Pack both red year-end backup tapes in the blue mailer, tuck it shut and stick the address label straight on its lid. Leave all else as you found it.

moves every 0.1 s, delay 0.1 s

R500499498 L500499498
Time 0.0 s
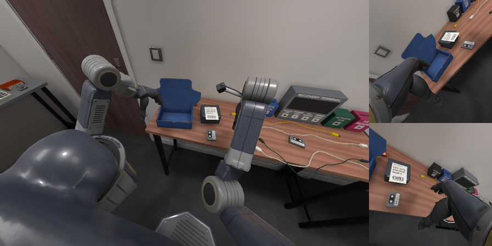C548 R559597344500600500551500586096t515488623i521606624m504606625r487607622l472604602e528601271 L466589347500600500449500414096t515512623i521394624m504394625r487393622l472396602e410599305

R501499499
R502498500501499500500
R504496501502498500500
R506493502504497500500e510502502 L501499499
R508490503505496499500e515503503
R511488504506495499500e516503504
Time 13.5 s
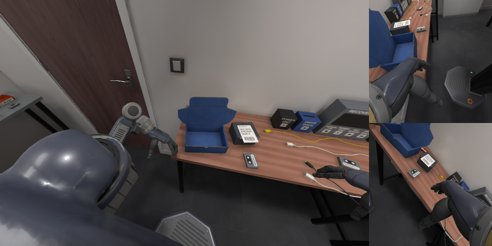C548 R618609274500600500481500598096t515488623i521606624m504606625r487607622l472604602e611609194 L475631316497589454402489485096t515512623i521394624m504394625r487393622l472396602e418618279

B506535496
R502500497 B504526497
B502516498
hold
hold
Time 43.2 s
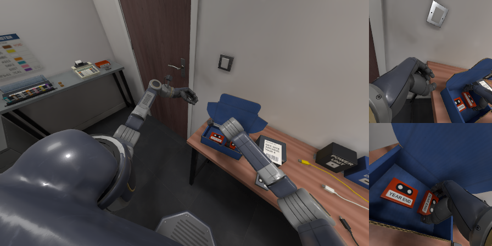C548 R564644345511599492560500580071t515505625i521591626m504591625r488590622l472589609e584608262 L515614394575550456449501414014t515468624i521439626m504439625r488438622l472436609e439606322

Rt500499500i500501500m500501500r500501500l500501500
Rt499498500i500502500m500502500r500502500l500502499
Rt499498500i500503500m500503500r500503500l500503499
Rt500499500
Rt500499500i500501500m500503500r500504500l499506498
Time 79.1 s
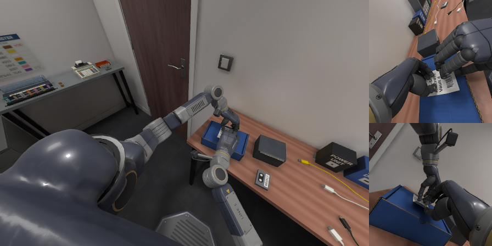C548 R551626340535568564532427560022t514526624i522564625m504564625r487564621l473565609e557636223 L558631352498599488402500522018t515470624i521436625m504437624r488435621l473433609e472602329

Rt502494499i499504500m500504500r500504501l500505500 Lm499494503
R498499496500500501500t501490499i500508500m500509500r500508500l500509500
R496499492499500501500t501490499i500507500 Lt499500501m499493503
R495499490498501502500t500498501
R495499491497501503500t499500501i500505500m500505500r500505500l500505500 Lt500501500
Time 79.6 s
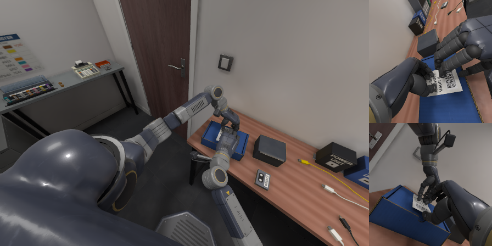C548 R550626337535569563533428561042t516515623i521572626m504573625r487573622l473575609e557636222 L558631352498599488402500522019t515470624i521436625m504437625r488435621l473433609e472602329

R497499493494500505500t499498501i500508500m500507500r500508500l500508500 Lm500493503
R499500495491498507500 Lm500492503
R499502497489498510500
R499505499488498510500 Lm500492504
R498509502490498509500
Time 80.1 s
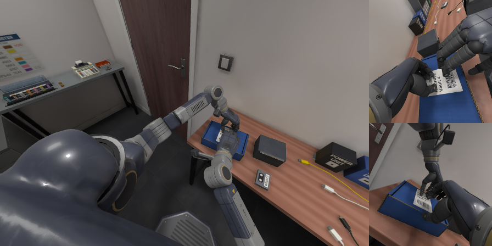C548 R548627334524582552540443571052t515513624i521580626m504580625r487581622l473583609e557635224 L558631353498599488402500522020t515471624i521436625m504437624r488435621l473433609e472602329

R497512504493499507500 Lm499491504
R497514504494499505500
R498513503495499504500 Lm499491504
R499511500497499503500
R499509497 Lm499490504
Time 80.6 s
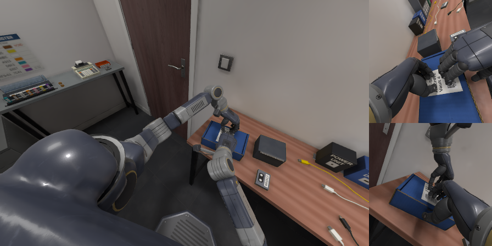C548 R546634336513590542544457579052t515513624i521580626m504580625r487581622l473583609e558635229 L558631353498599488402501522020t515471624i521436625m504437625r488435621l473433609e472602329

R497505493498500501500
R495503490497500502500
R494502489497500502500
R494502490497500501500m500495500 Lm500490505
R496502493498500501500m500494500
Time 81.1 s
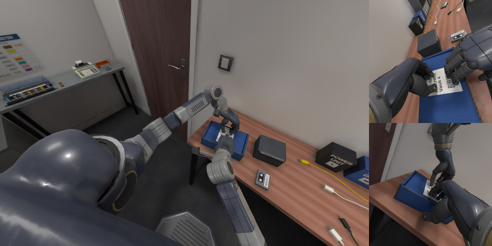C548 R544636332511592539545461580054t515513624i521580626m504584626r487581622l473583609e558635227 L558631353498599488402500522020t515471624i521436625m504436625r488435621l473433609e472602329

R499502497m499493499 Lm500489505
Rm499492499
hold
Rm500492499 L500505499
R500498498 L500501499
R500493498m500492499 L500496499m499488504
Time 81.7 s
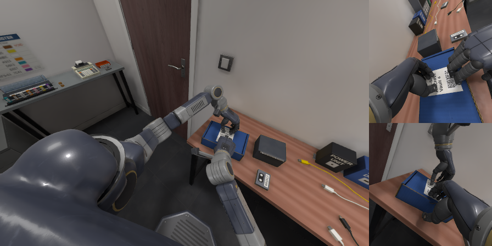C548 R543635331511592538545461581053t515513624i521580626m504581625r487581622l473583609e558635227 L558631353498599488402500522020t515471624i521436625m504436626r488435621l473433609e472602329

R500485499 L500488499
R502478499t500499500i500501500m500504501r500501500l500501500 L498480499t500504500i500496500m500489501r500496500l500496500
R511472494m500506501 L488472503t500513500i500487500m500493497r500489500l500488500
R523469489 L476469508t500516500i500484500m500493496r500485500l500485500
R532472486 L467471511m500497497r500488500
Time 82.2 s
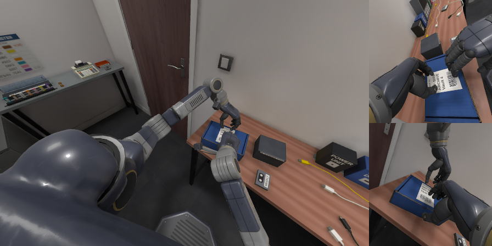C548 R546624329510592538545462581053t515512624i521581626m504580625r487582622l473584609e558634231 L554621354497599488403500522040t515479624i521427625m504421627r488427621l473425609e471599330

R537477484 L462476513l500495500e478491506
R538480484 L462479514l500498500e478490506
R535481485 L465482513
R526486488 L474486509
R517491492 L484491505
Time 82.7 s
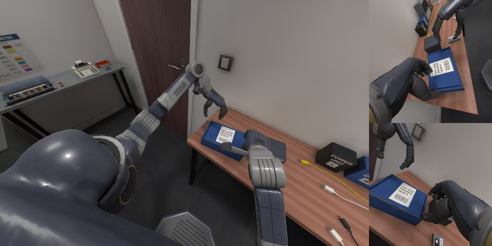C548 R566613322510592538545462581054t515512624i521581625m504581625r487582622l473584609e560634230 L535610361497599488402500522054t515488624i521419625m504418625r488418621l473416609e460595333

R508495496 L492496502
hold
hold
L501499498
hold
hold
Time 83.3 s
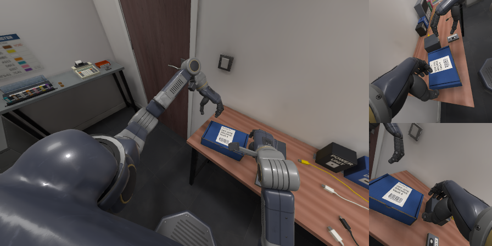C548 R569611320510592537545462581054t515512624i521581625m504581625r487582622l473584609e561634230 L532608362497599488403500522054t515488624i521419625m504418625r488418621l473416609e458594334

R500500499
hold
R500500499
hold
hold
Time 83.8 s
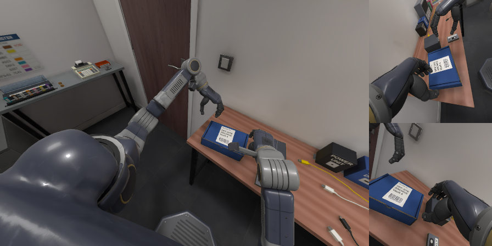C548 R569611320510592537545462581054t515512624i521581625m504581625r487582622l473584609e561634230 L532608362497599488403500522054t515488624i521419625m504418625r488418621l473416609e458594334

hold
hold
hold
hold
hold
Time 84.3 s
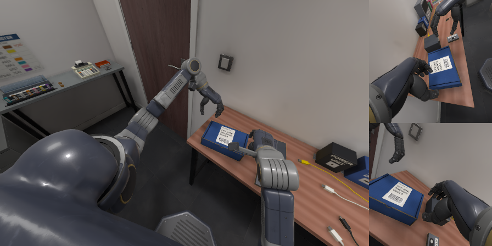C548 R569611320510592537545462581054t515512624i521581625m504581625r487582622l473584609e561634230 L532608362497599488403500522054t515488624i521419625m504418625r488418621l473416609e458594334

done
